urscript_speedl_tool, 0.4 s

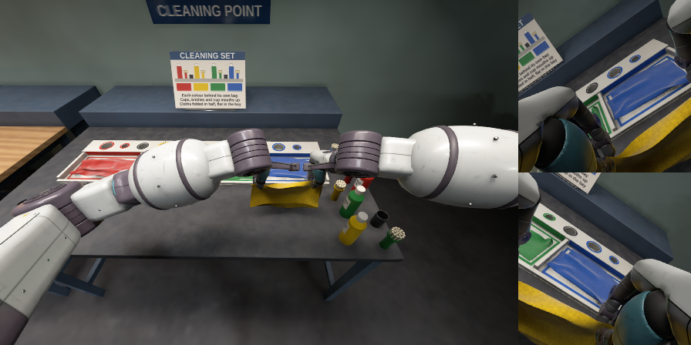R 186 471 409, 0 100 0, 2 0 100, 0, tips 23 53 150, 30 71 154, 6 69 152. L 3 472 410, 0 100 -1, -2 -1 -100, 0, tips 23 -51 151, 31 -69 154, 6 -68 153. Base. Head 0 46. Camera 634, 0 72 70, 100 0 0

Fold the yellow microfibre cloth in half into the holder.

speedl(in_tool([0.035, 0.033, -0.057, 0.00, 0.00, -0.02]), a=5) # right
rq_move(254) # right
set_thumb([0.000, 0.000, 0.000]) # right
set_index([0.000, 0.000, 0.000]) # right
set_middle([0.000, 0.000, 0.000]) # right
speedl(in_tool([-0.036, -0.029, -0.057, 0.01, 0.01, -0.03]), a=5) # left
rq_move(255) # left
set_thumb([0.000, 0.000, 0.000]) # left
set_index([0.000, 0.000, 0.000]) # left
set_middle([0.000, 0.000, 0.000]) # left
set_base([0.000, 0.000, 0.000])
set_head([0.00, 0.00])
